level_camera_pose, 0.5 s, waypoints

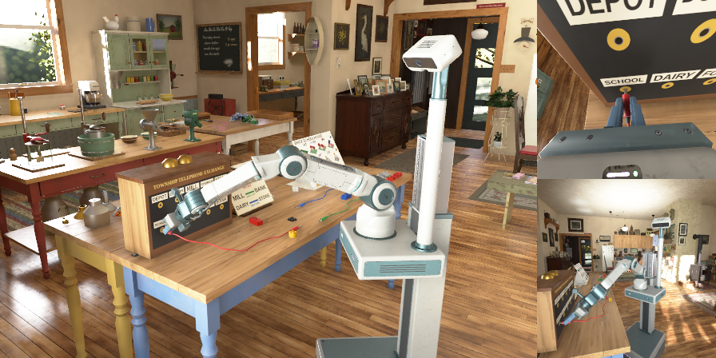R -382 638 1542, -58 66 47, 62 -1 78, 12. Base. Camera 746, 0 27 96, 100 1 0
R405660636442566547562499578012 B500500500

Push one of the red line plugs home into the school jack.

R401659640442566547562499578000 B500500501
